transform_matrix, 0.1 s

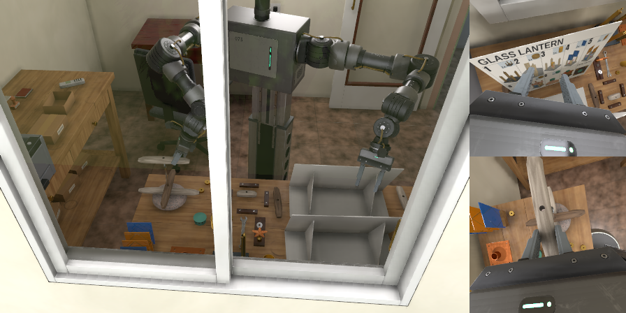R 532 -158 253, 19 -43 -88, -92 -40 0, 30. L 433 577 325, 51 -4 -86, -7 -100 0, 52. Base. Camera 1566 638 1323, -69 -35 -64, -45 90 -1
right matrix: 0.350 -0.918 0.189 0.532 -0.812 -0.397 -0.428 -0.158 0.468 -0.004 -0.884 0.253; gripper: 0.030
left matrix: 0.855 -0.074 0.513 0.433 -0.062 -0.997 -0.040 0.577 0.515 0.002 -0.857 0.325; gripper: 0.052
base: 0.000 0.000 0.000

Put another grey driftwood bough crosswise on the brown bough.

right matrix: 0.349 -0.918 0.189 0.527 -0.811 -0.397 -0.429 -0.162 0.469 -0.003 -0.883 0.252; gripper: 0.000
base: 0.000 0.000 -0.001
